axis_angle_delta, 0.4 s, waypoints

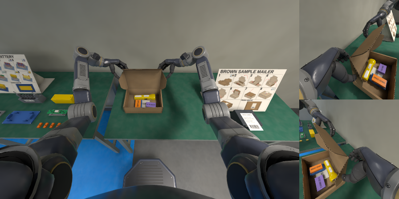R 643 -88 220, -19 46 -86, 78 61 15, 60, tips 15 9 124, 21 84 125, 4 85 125, -12 85 122, -27 87 109. L 642 175 221, -18 -47 -87, -79 60 -16, 60, tips 15 -10 124, 21 -84 125, 4 -84 125, -12 -85 122, -27 -87 109. Base. Head 0 53. Camera 109 0 645, 60 0 -80, 0 -100 0

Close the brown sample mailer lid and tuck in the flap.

right position: -1.8 2.5 -0.7; rotation: -0.36 -0.57 0.74 2.2; thumb: 0.0 0.0 0.1; index: 0.0 -0.1 0.0; middle: 0.0 0.1 0.0; ring: 0.0 0.0 0.0; little: 0.0 0.0 0.0
left position: -1.8 -2.4 -0.7; rotation: 0.42 -0.34 -0.84 2.4; thumb: 0.0 0.0 0.0; index: 0.0 0.0 0.0; middle: 0.0 0.0 0.0; ring: 0.0 0.0 0.0
base: 0.0 0.0 0.0
head: -0.1 0.0
